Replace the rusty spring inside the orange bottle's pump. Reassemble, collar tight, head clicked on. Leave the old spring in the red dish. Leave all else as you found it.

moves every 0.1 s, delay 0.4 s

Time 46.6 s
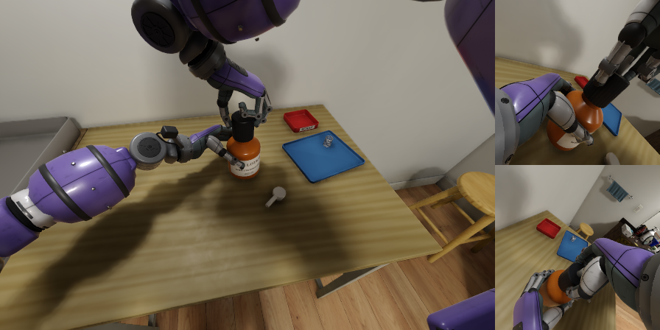C549 R498564337500600500591500541044t516516624i524575625m506575625r490541564e540492302 L497587339590540486485501401078t515506625i521413626m505412626r488413622e406563261 E485548

R499499500500447500500r500501497e554518498
R500499500500448501500
R500499500500449501500r500501498
R500499500500449500500
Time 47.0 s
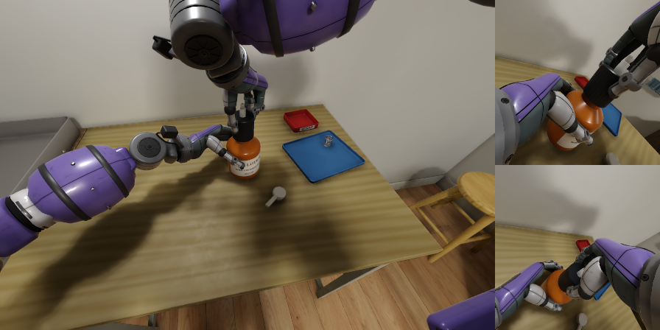C549 R497564337500600500535500594043t515516624i524575625m507575625r490540560e561496303 L497587339590540486485501401078t515506625i521413626m505412626r488413622e406563261 E485548

R500499500500450500500t502519496r500501498e531515490
R500499500500452500500
R500499500500456501500
R500499500500457501500e506515501
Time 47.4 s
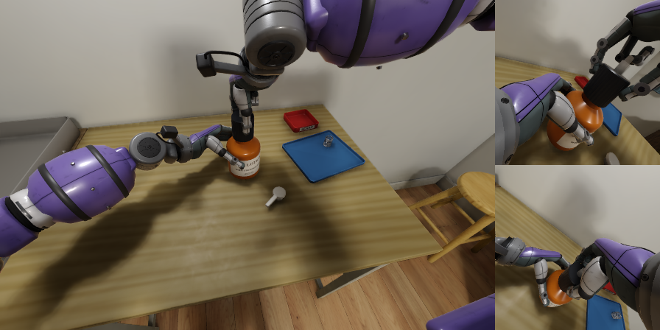C549 R497564337500600500460500592043t515516624i524575625m507575625r490542557e581505300 L497587338590540486485501401078t515506625i521413626m505412626r488413622e406563261 E485548

R500499501500458500500
R500499501501457500500e489514510
R500499500501454500500
R500499500500450500500
